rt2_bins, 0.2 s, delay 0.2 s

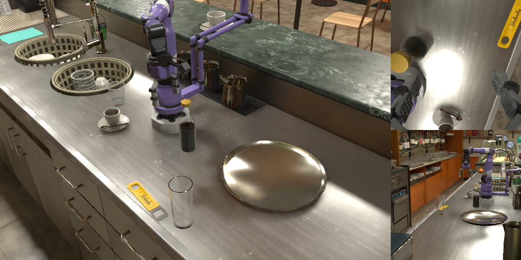R 184 -146 240, 13 -1 -99, 20 -98 4, 82. Camera 998 -745 820, -62 54 -57, 67 74 -3

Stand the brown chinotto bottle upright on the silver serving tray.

0 122 152 116 137 114 135 0
